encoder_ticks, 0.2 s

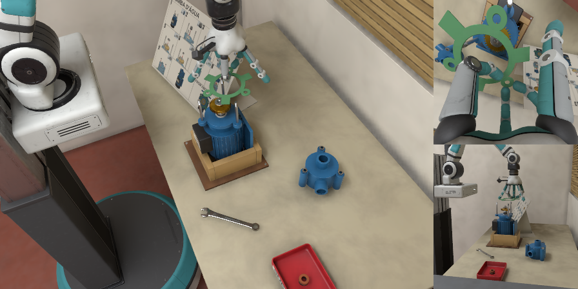R joints 7 15 121 0 43 -68, 498 -51 293, 1 -1 -100, 48 88 0, 25, tips 0 -21 133, 97 -31 142, 13 17 133, -12 16 132, -101 -33 139. Torso joints 750. Base. Camera 230 -786 973, 17 60 -78, 93 -37 -8
2123,2215,3427,2045,2541,1279,25,0,-21,133,97,-31,142,13,17,133,-12,16,132,-101,-33,139,750,0,0,2048

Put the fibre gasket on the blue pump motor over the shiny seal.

2123,2189,3466,2045,2533,1280,11,0,-18,130,102,-33,138,12,14,131,-12,14,131,-102,-33,139,750,0,0,2048
